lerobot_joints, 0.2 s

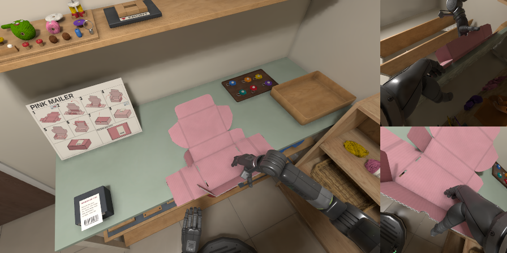R joints 22 28 -33 110 28 -85 31, 418 -145 849, -19 6 -98, 97 18 -18, 96, tips 15 -14 123, 21 106 124, 4 105 126, -13 107 121, -28 104 102. L joints -24 3 -8 81 -22 48 10, 329 95 762, 86 -31 -40, -32 26 -91, 60, tips 15 -9 125, 21 -84 125, 4 -84 125, -12 -85 122, -28 -87 109. Torso joints 353. Base. Camera 169 130 1640, 58 -13 -80, -28 -96 -4
{"right_j1.pos": 21.5, "right_j2.pos": 28.2, "right_j3.pos": -32.7, "right_j4.pos": 110.5, "right_j5.pos": 27.9, "right_j6.pos": -85.0, "right_j7.pos": 31.1, "right_grip.pos": 100, "right_thumb_x.pos": 15.4, "right_thumb_y.pos": -13.6, "right_thumb_z.pos": 122.6, "right_index_x.pos": 21.0, "right_index_y.pos": 106.0, "right_index_z.pos": 124.1, "right_middle_x.pos": 4.1, "right_middle_y.pos": 104.9, "right_middle_z.pos": 125.7, "right_ring_x.pos": -12.6, "right_ring_y.pos": 106.7, "right_ring_z.pos": 121.4, "right_little_x.pos": -28.1, "right_little_y.pos": 104.1, "right_little_z.pos": 102.4, "left_j1.pos": -23.7, "left_j2.pos": 2.7, "left_j3.pos": -8.0, "left_j4.pos": 81.3, "left_j5.pos": -21.6, "left_j6.pos": 48.5, "left_j7.pos": 10.3, "left_grip.pos": 62, "left_thumb_x.pos": 15.4, "left_thumb_y.pos": -9.4, "left_thumb_z.pos": 124.5, "left_index_x.pos": 21.1, "left_index_y.pos": -83.9, "left_index_z.pos": 125.4, "left_middle_x.pos": 4.1, "left_middle_y.pos": -84.0, "left_middle_z.pos": 125.4, "left_ring_x.pos": -12.4, "left_ring_y.pos": -84.5, "left_ring_z.pos": 121.6, "left_little_x.pos": -27.6, "left_little_y.pos": -87.1, "left_little_z.pos": 109.3, "t1.pos": 353.1, "forward.pos": 0.0, "left.pos": 0.0, "turn_left.pos": 0.0}

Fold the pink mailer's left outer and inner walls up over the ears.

{"right_j1.pos": 21.7, "right_j2.pos": 27.9, "right_j3.pos": -32.9, "right_j4.pos": 108.9, "right_j5.pos": 28.5, "right_j6.pos": -85.2, "right_j7.pos": 30.7, "right_grip.pos": 100, "right_thumb_x.pos": 15.4, "right_thumb_y.pos": -7.1, "right_thumb_z.pos": 124.6, "right_index_x.pos": 21.6, "right_index_y.pos": 106.6, "right_index_z.pos": 123.9, "right_middle_x.pos": 3.1, "right_middle_y.pos": 110.4, "right_middle_z.pos": 125.7, "right_ring_x.pos": -12.5, "right_ring_y.pos": 106.5, "right_ring_z.pos": 121.3, "right_little_x.pos": -27.6, "right_little_y.pos": 104.6, "right_little_z.pos": 101.9, "left_j1.pos": -16.3, "left_j2.pos": 0.3, "left_j3.pos": -6.7, "left_j4.pos": 68.3, "left_j5.pos": -19.8, "left_j6.pos": 57.2, "left_j7.pos": 6.6, "left_grip.pos": 62, "left_thumb_x.pos": 15.2, "left_thumb_y.pos": -9.2, "left_thumb_z.pos": 124.5, "left_index_x.pos": 21.1, "left_index_y.pos": -83.4, "left_index_z.pos": 125.3, "left_middle_x.pos": 4.1, "left_middle_y.pos": -84.3, "left_middle_z.pos": 124.9, "left_ring_x.pos": -12.4, "left_ring_y.pos": -84.7, "left_ring_z.pos": 121.7, "left_little_x.pos": -27.5, "left_little_y.pos": -87.1, "left_little_z.pos": 109.3, "t1.pos": 352.7, "forward.pos": 0.0, "left.pos": 0.0, "turn_left.pos": 0.0}
